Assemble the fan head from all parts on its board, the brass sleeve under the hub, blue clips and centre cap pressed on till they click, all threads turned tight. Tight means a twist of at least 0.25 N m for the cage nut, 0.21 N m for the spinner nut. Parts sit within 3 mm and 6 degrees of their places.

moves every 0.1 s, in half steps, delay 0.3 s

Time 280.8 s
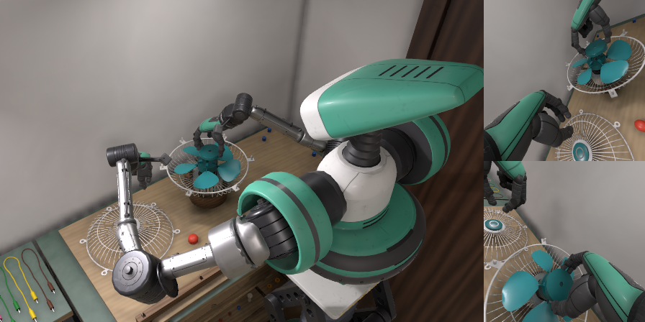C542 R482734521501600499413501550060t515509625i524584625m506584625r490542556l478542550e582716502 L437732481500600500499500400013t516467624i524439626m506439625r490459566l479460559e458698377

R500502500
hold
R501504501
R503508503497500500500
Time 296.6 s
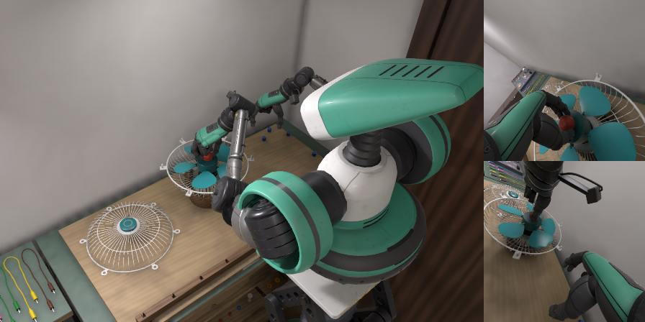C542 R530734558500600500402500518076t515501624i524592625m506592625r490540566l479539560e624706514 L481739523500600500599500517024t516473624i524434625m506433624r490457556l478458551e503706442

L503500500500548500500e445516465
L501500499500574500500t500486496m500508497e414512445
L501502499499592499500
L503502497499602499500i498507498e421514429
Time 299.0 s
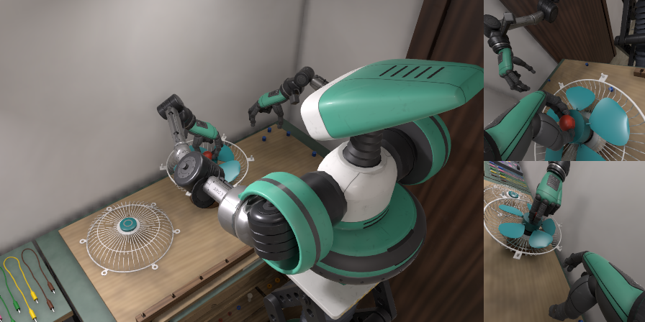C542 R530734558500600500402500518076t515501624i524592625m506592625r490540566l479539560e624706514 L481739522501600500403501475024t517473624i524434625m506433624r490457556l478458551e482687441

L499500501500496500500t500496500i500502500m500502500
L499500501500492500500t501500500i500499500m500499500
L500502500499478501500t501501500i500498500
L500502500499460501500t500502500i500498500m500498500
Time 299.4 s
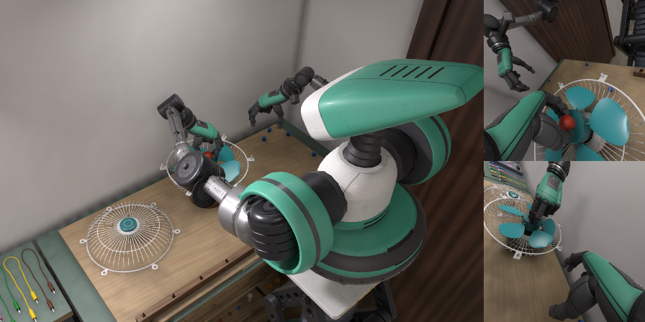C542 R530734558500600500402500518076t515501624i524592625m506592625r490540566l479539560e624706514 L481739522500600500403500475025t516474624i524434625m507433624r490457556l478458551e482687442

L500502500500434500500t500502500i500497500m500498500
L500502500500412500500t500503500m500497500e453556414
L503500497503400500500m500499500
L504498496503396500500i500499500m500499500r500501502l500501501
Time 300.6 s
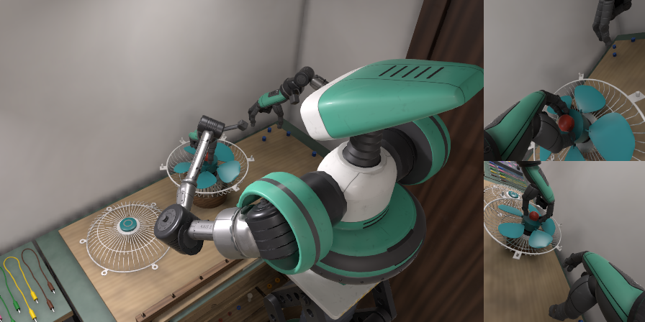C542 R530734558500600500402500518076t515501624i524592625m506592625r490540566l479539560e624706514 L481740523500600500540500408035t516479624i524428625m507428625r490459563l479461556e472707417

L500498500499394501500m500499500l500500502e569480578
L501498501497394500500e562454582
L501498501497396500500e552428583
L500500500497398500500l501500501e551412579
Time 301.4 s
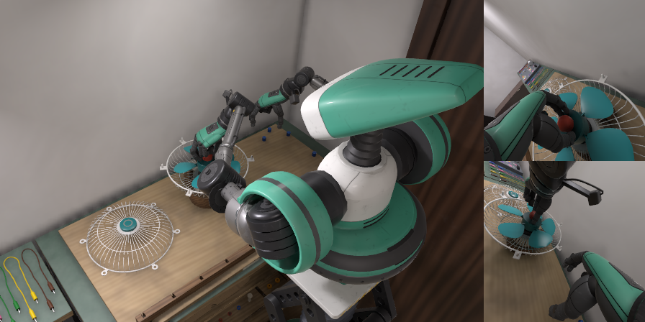C542 R530734558500600500402500518076t515501624i524592625m506592625r490540566l479539560e624706514 L481740523500600500593500536036t516478625i524428625m507427626r490459566l479461559e495696445

hold
hold
L499500499500502500500t499498500i500501500m500502500
L500500500500506500500t499494500i500504500m500506500
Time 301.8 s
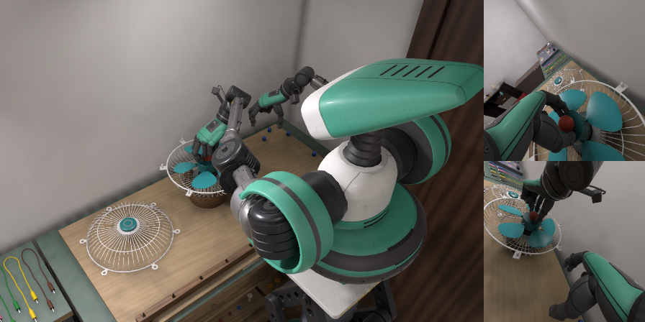C542 R530734558500600500402500518076t515501624i524592625m506592625r490540566l479539560e624706514 L481739523500600500582500557036t516479625i524428625m507427626r490459566l479461560e503685452

L500498500500522500500e460512483
L500498500500540500500t500495500i500504500m500506500e435512472
L499500499500566500500t500500499i500504500m500501499e407500458
R499498499 L500502497499588499500i500504500e395490446
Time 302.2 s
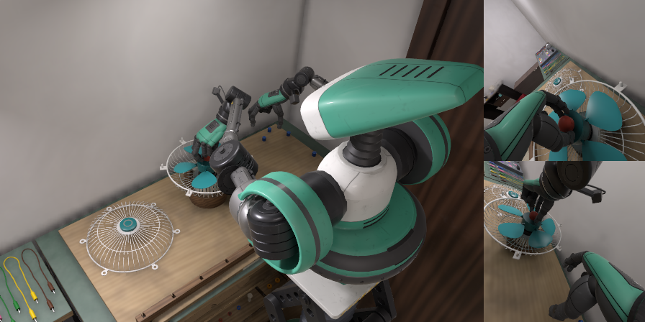C542 R530734558500600500402500518076t515501624i524592625m506592625r490540566l479539560e624706514 L481740523500600500584500554030t515475625i524430625m507431626r490459566l479461560e502686452

L501504493497600497500i500504500
L501502493499604499500t499500500i500504500
L501498496499606499500i499500500
L501498499499606499500t500495499i499503499m500502499l500500499
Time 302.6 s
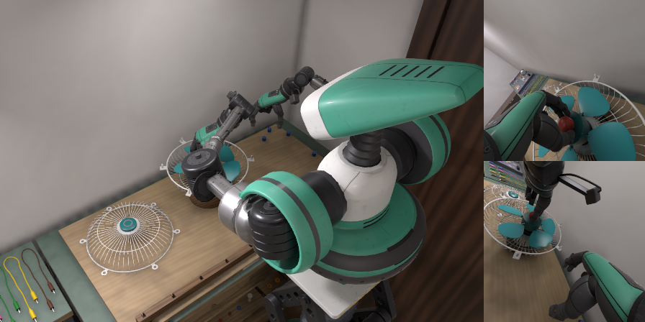C542 R530734558500600500402500518076t515501624i524592625m506592625r490540566l479539560e624706514 L481740523500600500600500504028t516476624i524435625m507432625r490459566l479461560e485686443

L503498500501606499500t501489498i499506498m499505499r500500497l500500497
L503498500503606497500t501486496i499509497m499506498
L501496499501604496500t500488497r500500497l501500497e462486445
L500496500501600499500t500488497i498510497m500506498r500500497l501499498
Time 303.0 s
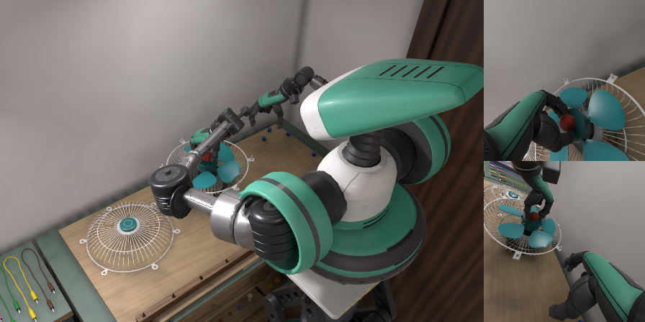C542 R530734558500600500402500518076t515501624i524592625m506592625r490540566l479539560e624706514 L481740522499600499574500433027t515475624i524433626m507433625r490460566l479461559e468686428

L499496501503594500500l501499498
L499496501501588499500r500500497l500500498
L497496503501586499500r500500497l500500498
L499496501501586499500
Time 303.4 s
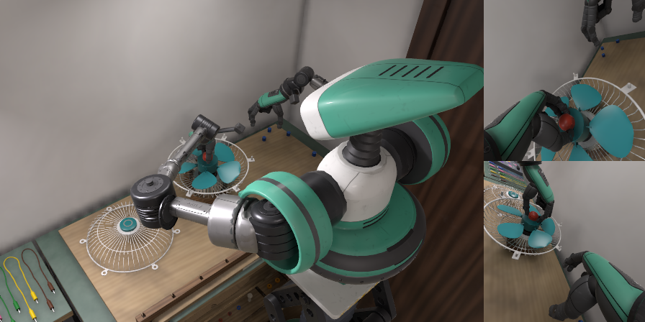C542 R530734558500600500402500518076t515501624i524592625m506592625r490540566l479539560e624706514 L481740522499600499509499400024t515473624i524433625m506434624r490460562l479460556e460684417

L499496501501588499500i499510498r500499497l500499498
L499496501501594499500
L499496501500598500500
L500496500500586500500r500499499l500499499
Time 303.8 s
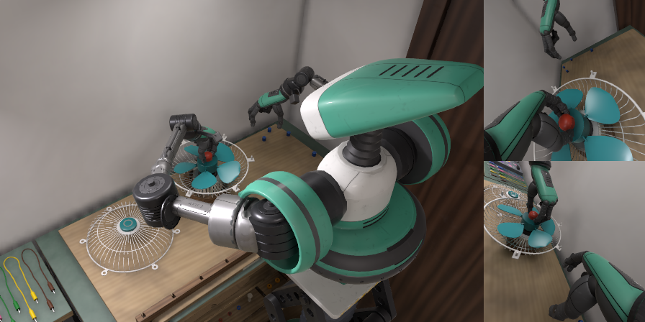C542 R530734558500600500402500518076t515501624i524592625m506592625r490540566l479539560e624706514 L481740522499600499448499415024t515473624i523433625m506434624r490460559l479460553e461685418

L500496500500566500500
L499496499500538500500t501493498i499508498m500503499l500499499
Lr499499499
hold
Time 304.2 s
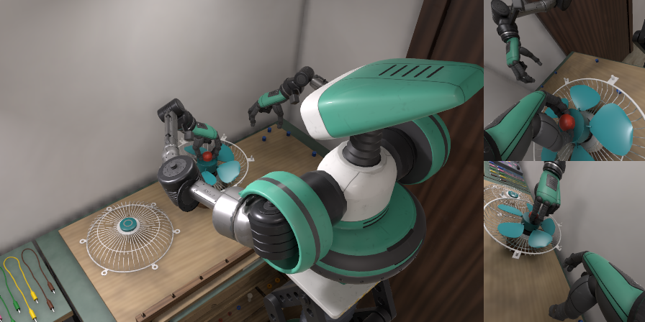C542 R530734558500600500402500518076t515501624i524592625m506592625r490540566l479539560e624706514 L481740523500600500407500464024t515473624i524433626m506434625r490458557l478459552e472685434

Lt501491498m500504499
hold
L499496499t500494499i499505499m500502499
L499496499500498500500t500499500i500501500m500500499
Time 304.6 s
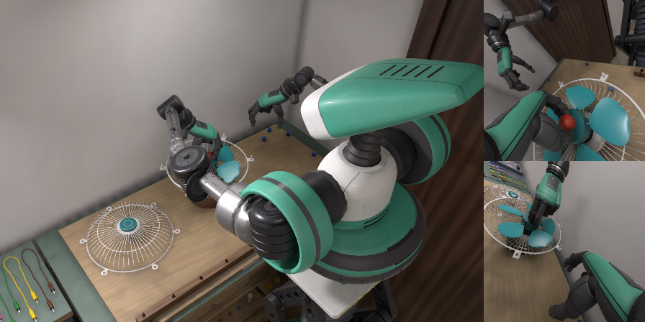C542 R530734558500600500402500518076t515501624i524592625m506592625r490540566l479539560e624706514 L481740522500600500403500474025t515474624i524434626m506434625r490458556l478458551e479682441

L499496499500490500500t500501500i500499500m500499500
L500498497500474500500t500502500i500499500m500499500
L499498496500452500500t500503500i500498500m500498500e441514438
L497500497501424501500t500503500i500498500m500498500
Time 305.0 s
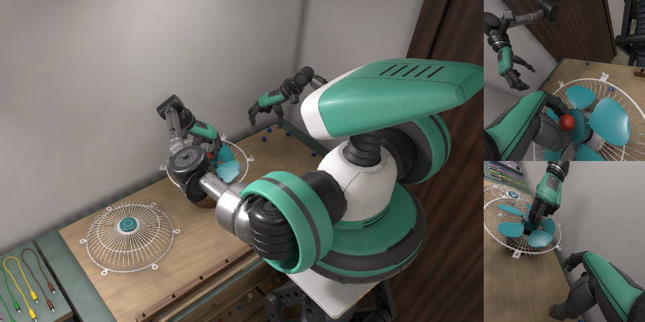C542 R530734558500600500402500518076t515501624i524592625m506592625r490540566l479539560e624706514 L481740523500600500404500473026t515474624i524433626m506433625r490458556l478458551e479682440

L500502497500406500500t500502500i500498500m500497500
L503500497501404499500i499498499
L503500497501410499500i499499499e462482445
L504498499501414499500
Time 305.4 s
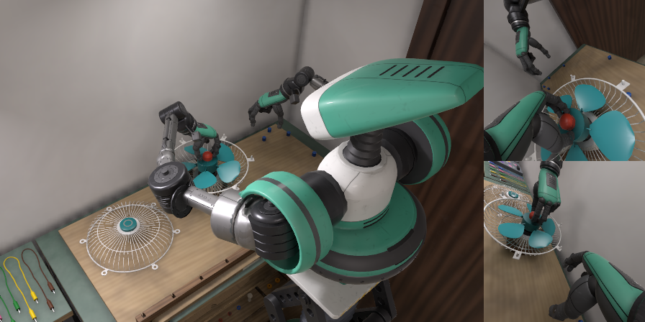C542 R530734558500600500402500518076t515501624i524592625m506592625r490540566l479539560e624706514 L481739522499600499424499435032t515477624i524429626m506430625r490458556l478458551e468685429

L503498500501416499500i500501500m500501500e487492482
L503500500500414500500i500499500m500501500r500501502l500501501
L501500501500410500500m500499500r500500504l501502503
L500498503501404501500m500499500
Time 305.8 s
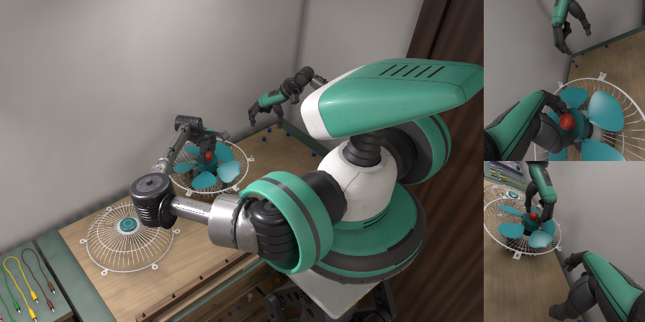C542 R530734558500600500402500518076t515501624i524592625m506592625r490540566l479539560e624706514 L481739522500600500479500402034t515478624i523428625m506429625r490458556l478458551e459682417

L500498500500398500500r500500503l501502503
L500498500499396501500t500501500l501502503e541508561
L499498501499394501500r500500502
L500498503499394501500r500500502l500500502
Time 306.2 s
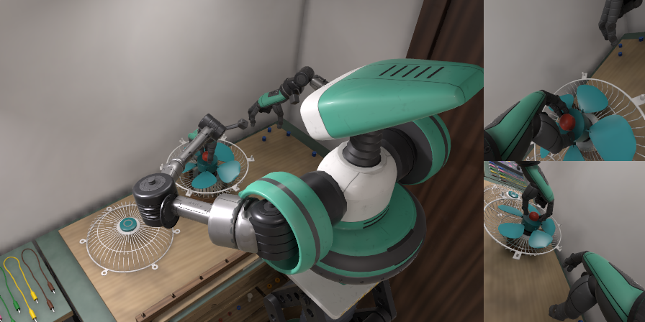C542 R530734558500600500402500518076t515501624i524592625m506592625r490540566l479539560e624706514 L481739522500600500545500411035t515478624i523427625m506428625r490458560l479460554e460684418

L500500500499394501500i500501500r500500502l500500502e575508578
L500500500499394501500r500500502
L501500499497396500500r500500502l501500502e589484575
L503500497497402500500e590462574
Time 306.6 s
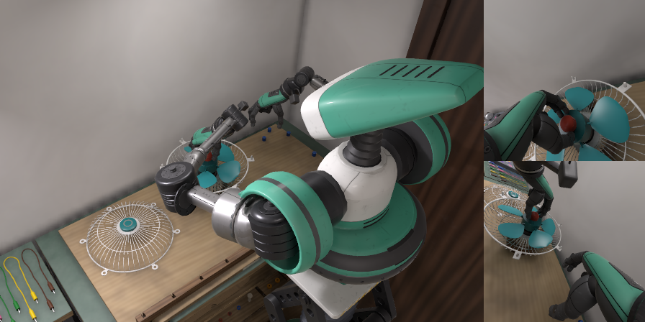C542 R530734558500600500402500518076t515501624i524592625m506592625r490540566l479539560e624706514 L481739523501600501594500467036t514478624i523427625m506428625r490458562l479462557e471687431

L500496500499418501500r500501501
L497496500499440501500r500501501l500499501
L500498497500468500500
L500498497500490500500r500501501
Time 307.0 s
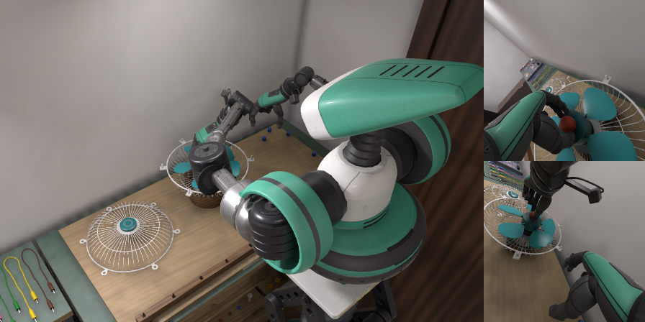C542 R530734558500600500402500518076t515501624i524592625m506592625r490540566l479539560e624706514 L481739523500600501592500539036t514479624i523428625m506428625r490458564l479462559e488683447

hold
hold
L500500500500502500500t501498500i500503500m500503500
L500500500500508500500t501496500i500505500m500504500
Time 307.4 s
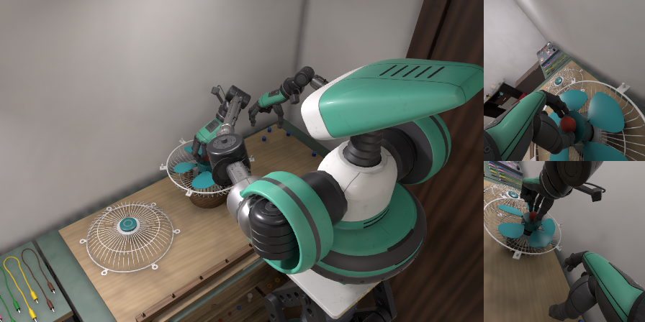C542 R530734558500600500402500518076t515501624i524592625m506592625r490540566l479539560e624706514 L481739522500600500582500557036t514479624i523428625m506428625r490460566l479461560e499681452

L500500500500522500500m500504500e465500487
L499500499500540500500t500496500i500505500m500504500
L499500499500568500500t500502500i500505500m500504500e417496459
L500502497499592499500i500505500m500504500
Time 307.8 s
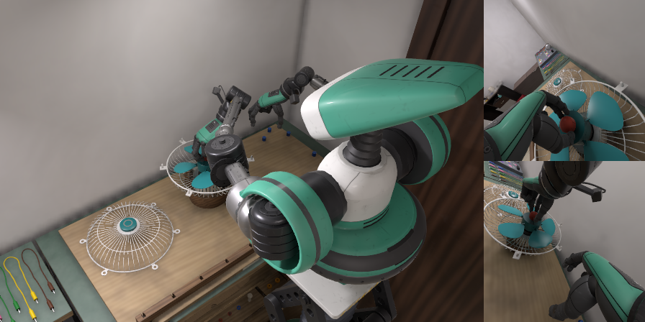C542 R530734558500600500402500518076t515501624i524592625m506592625r490540566l479539560e624706514 L481739523500600500585500553031t515477624i523432625m506431625r490460566l479461560e498681452

L501502496499602499500i500505500m500499500e405486436
L503500497499604499500t500496500i500501500m500501500
L504500499500604497500t500489499i500503499m500502499r500500498l500500498
L504500499500604497500t501485498i499506498m500506498r500500497e434484428
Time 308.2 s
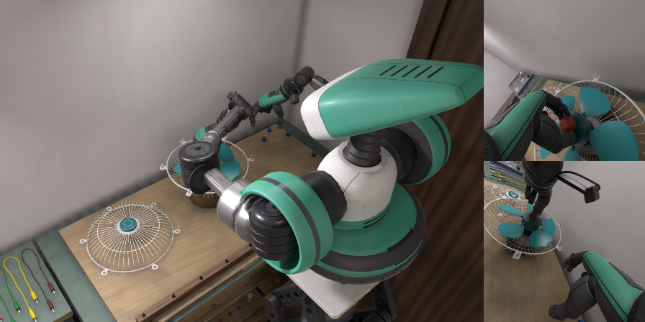C542 R530734558500600500402500518076t515501624i524592625m506592625r490540566l479539560e624706514 L481739523500600500600500501028t515479624i523436626m506435625r490460566l479461560e482681444

L504500499501606499500t500486497i499509497m500506498l501500497
L504500499501606499500t500486497i498512497m500508498r500500497
L504500499500600497500t500487497i498513496r500500497l501499497e467488450
L501500499500596497500
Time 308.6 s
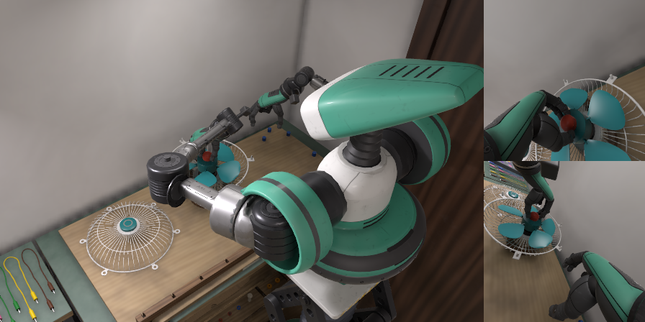C542 R530734558500600500402500518076t515501624i524592625m506592625r490540566l479539560e624706514 L481739522499600499573500431025t516475624i524434626m506435625r490460564l479461558e466677429

L500502500500590497500r500500497l500500498
L500502500501582499500l500500498
L501502499501578499500r500499497l500500498
L501502499500578497500
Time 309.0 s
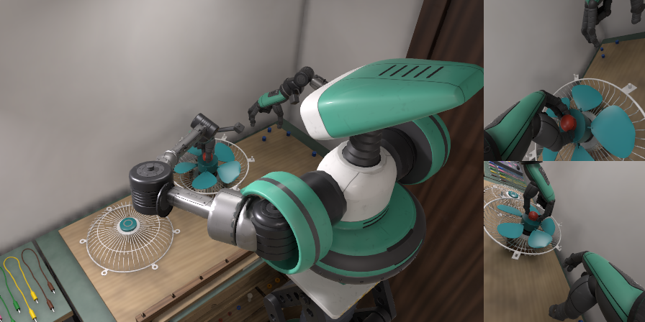C542 R530734558500600500402500518076t515501624i524592625m506592625r490540566l479539560e624706514 L481739523499600499508500400024t515475624i524435626m506436625r490460561l479460555e458675418

L501502499499580499500r500499498l500499498
L500502500499584499500
L500502500499592499500
L501502499499590499500r500499499l500499499
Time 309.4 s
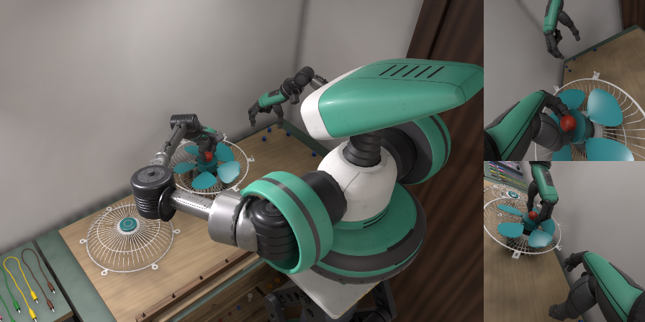C542 R530734558500600500402500518076t515501624i524592625m506592625r490540566l479539560e624706514 L481739523499600500451500413024t515475624i524435626m506436625r490459558l479460553e459678419

L501502499499576499500
L500502497497552500500
L500500497499526501500r499498499
hold
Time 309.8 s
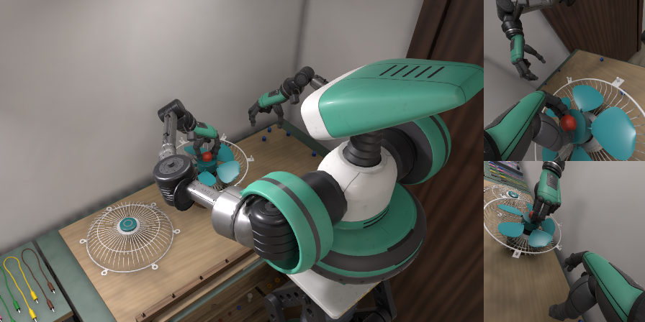C542 R530734558500600500402500518076t515501624i524592625m506592625r490540566l479539560e624706514 L481739523500600501409500459024t515475624i524435626m506437625r490459556l478459551e470682432

hold
L497500497500496500500t501489498i499509498m500505498
L499502499500492500500t500496499i500503499m500502499
L499502499500478500500t500501500i500499500m500499500r500501500
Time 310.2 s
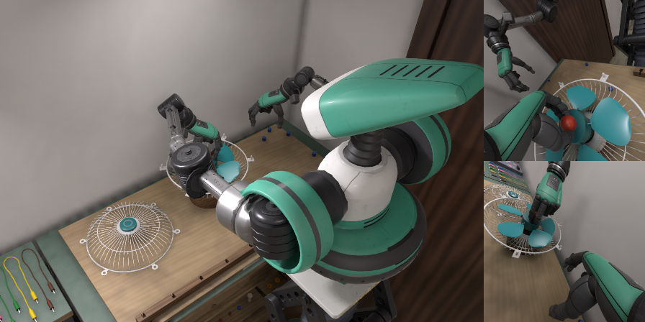C542 R530734558500600500402500518076t515501624i524592625m506592625r490540566l479539560e624706514 L481739523500600500403500475024t515475624i524435626m506437625r490457555l478458551e479681441

L499502499499458501500m500499500e446504449
L497502497499430501500t501502500i499498500m500499500
L497500497500408500500t501503500i500498500m500499500
L499500496503406497500t500505500i500495500m500495500r500500501l500500501e439486419
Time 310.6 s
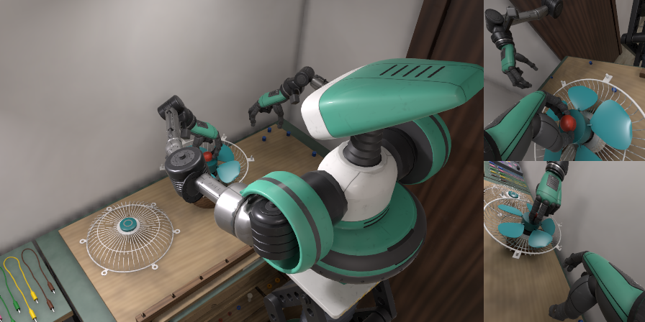C542 R530734558500600500402500518076t515501624i524592625m506592625r490540566l479539560e624706514 L481739523500600500406500465027t514476624i524434626m506435625r490457556l478458551e476682438

L500498497504412499500t500502500i500495499m500494499r500502503l500502504
L503498500503418500500i500495499m500495499r500501506l500501503
L506498500501422499500t500499500m500497500r500501504l501502505e483478477
L506498500501424499500i500501500m501500500l501500503e493502487
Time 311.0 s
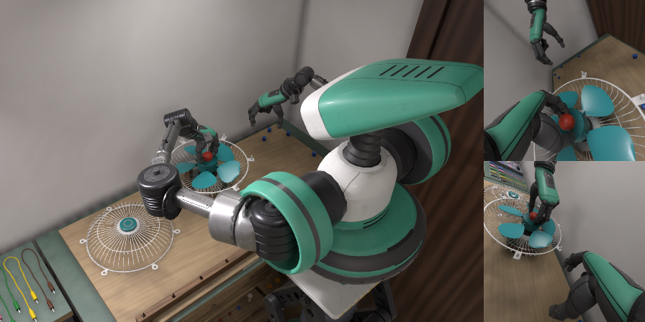C542 R530734558500600500402500518076t515501624i524592625m506592625r490540566l479539560e624706514 L481740522499600499444499417035t515480624i524429626m506430626r490458556l478458551e462681423

L503500500501420499500m500501500r500499504l500500503
L500498500500414500500l500500502
L500498500500408500500m500501500
L501498501499400501500r500500502l501500501
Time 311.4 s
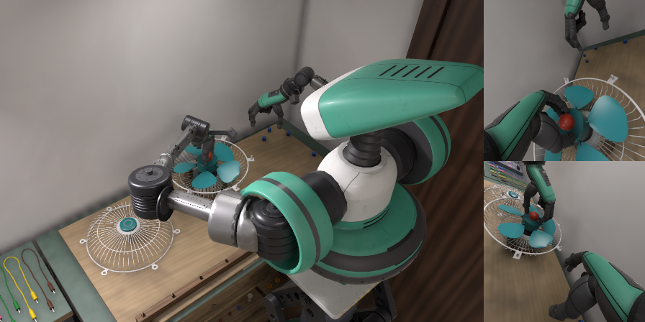C542 R530734558500600500402500518076t515501624i524592625m506592625r490540566l479539560e624706514 L481740522500600500499500400038t515479624i524426625m506426625r490459561l478460556e458677417

L500498503500396503500r500501501l501500501
L500500503500394503500e554510571
L501500501499394501500r500501501
L500498500499394501500l500501501
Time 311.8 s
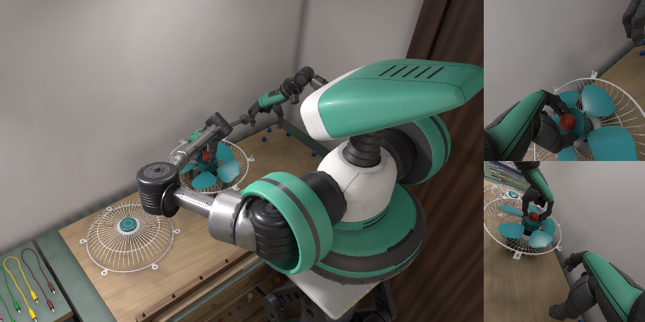C542 R530734558500600500402500518076t515501624i524592625m506592625r490540566l479539560e624706514 L481740522501600500563500422036t515479624i524428625m506428625r490458565l478460558e461679422

L500500500499394501500
L501500499499396501500e595502569
L501500499499404499500e596482568
L500498500500420500500
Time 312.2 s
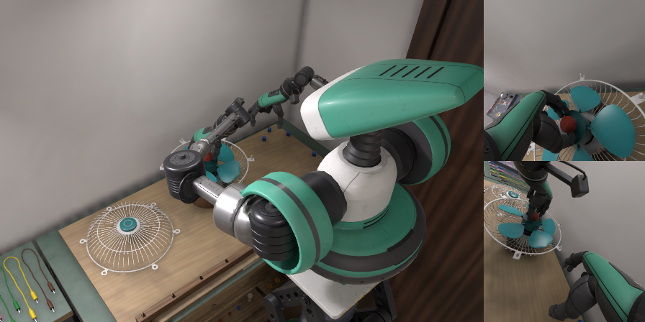C542 R530734558500600500402500518076t515501624i524592625m506592625r490540566l479539560e624706514 L480740523500600501599500489036t515479624i524428625m506428625r490460566l479461559e474682437

L500498500499444501500
L503498497500472500500
hold
hold
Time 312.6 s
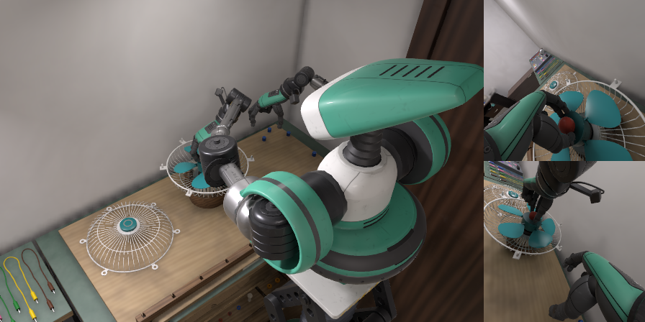C542 R530734558500600500402500518076t515501624i524592625m506592625r490540566l479539560e624706514 L481740523500600500586500551036t515479624i524428625m506428625r490460566l478461560e494680450

L499502499500500500500
hold
hold
L500498500500502500500t500495500i500504500m500504500
